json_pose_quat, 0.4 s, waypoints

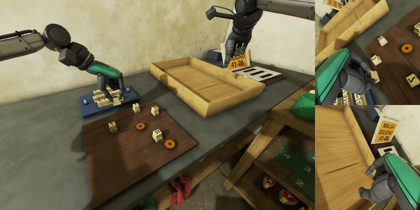R 792 -257 162, -1 -2 -100, 92 -40 0, 20, tips 16 22 124, 15 71 126, 7 43 74, -10 41 66, -22 39 60. L 634 180 89, -1 1 -100, -52 85 1, 7, tips 16 -31 124, 18 -60 126, 7 -45 62, -10 -42 56, -22 -41 51. Base. Head 3 14. Camera 262 5 326, 81 5 -59, 5 -100 -2
{"right": {"position": [0.792, -0.257, 0.162], "rotation": [0.004, 0.837, 0.548, -0.010], "gripper": 0.020, "thumb": [0.016, 0.022, 0.124], "index": [0.015, 0.071, 0.126], "middle": [0.007, 0.043, 0.074], "ring": [-0.010, 0.041, 0.066], "little": [-0.022, 0.039, 0.060]}, "left": {"position": [0.634, 0.180, 0.089], "rotation": [0.006, 0.272, -0.962, -0.004], "gripper": 0.007, "thumb": [0.016, -0.031, 0.124], "index": [0.018, -0.060, 0.126], "middle": [0.007, -0.045, 0.062], "ring": [-0.010, -0.042, 0.056], "little": [-0.022, -0.041, 0.051]}, "base": [0.000, 0.000, 0.000], "head": [0.050, 0.248]}

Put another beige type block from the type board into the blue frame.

{"right": {"little": [-0.021, 0.039, 0.060]}, "left": {"position": [0.704, 0.207, 0.089], "rotation": [0.002, 0.560, -0.828, -0.003], "gripper": 0.000, "thumb": [0.020, -0.052, 0.117], "index": [0.019, -0.040, 0.118], "ring": [-0.010, -0.042, 0.057], "little": [-0.021, -0.041, 0.051]}, "head": [0.049, 0.248]}
